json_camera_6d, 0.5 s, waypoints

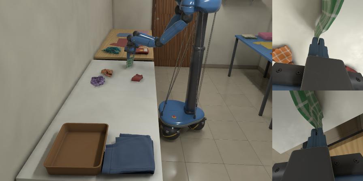R -24 -437 2668, -11 86 49, -94 -26 24, 2. L -86 -356 2509, -11 86 49, 94 26 -24, 2. Base. Camera 950, 2 -89 -45
{"right": {"position": [-0.024, -0.437, 2.668], "rotation": [-0.337, 0.437, -0.834, -0.936, -0.255, 0.244], "gripper": 0.002}, "left": {"position": [-0.086, -0.356, 2.509], "rotation": [0.335, -0.432, 0.837, 0.935, 0.259, -0.241], "gripper": 0.002}, "base": [0.000, 0.000, 0.000]}

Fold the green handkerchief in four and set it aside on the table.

{"right": {"position": [-0.003, -0.444, 2.669], "rotation": [-0.566, 0.373, -0.735, -0.814, -0.392, 0.428], "gripper": 0.001}, "left": {"position": [-0.113, -0.375, 2.527], "rotation": [0.564, -0.377, 0.735, 0.815, 0.394, -0.424], "gripper": 0.004}, "base": [0.000, 0.000, 0.000]}
